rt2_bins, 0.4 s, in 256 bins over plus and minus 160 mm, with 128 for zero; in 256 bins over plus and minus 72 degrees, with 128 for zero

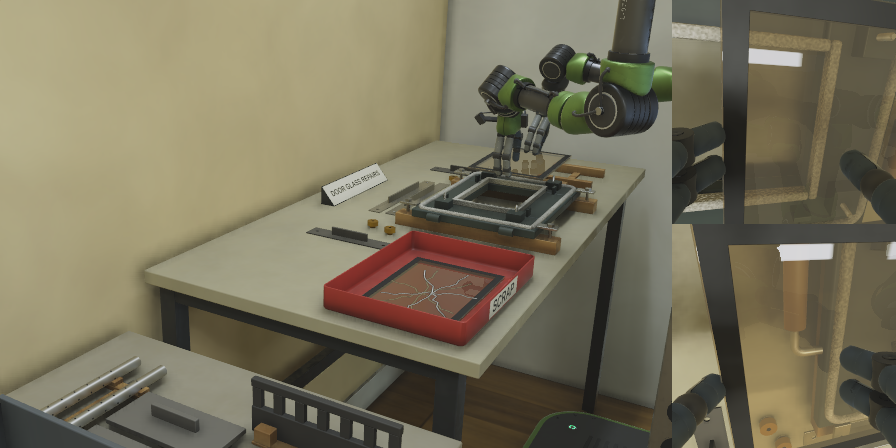R 368 -266 122, 15 23 -96, -9 97 22, 70, tips 0 -45 145, 12 43 147, -12 42 147. L 370 -68 122, -1 -23 -97, 0 -97 23, 71, tips 0 44 145, 12 -44 147, -12 -44 147. Base. Camera -204 1729 578, 48 -81 -32, -86 -52 2

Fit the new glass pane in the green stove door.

0 125 200 126 128 128 128 143 128 128 128 128 128 128 128 128 128 125 200 127 128 128 128 142 128 128 128 128 128 128 128 128 128 128 128 128
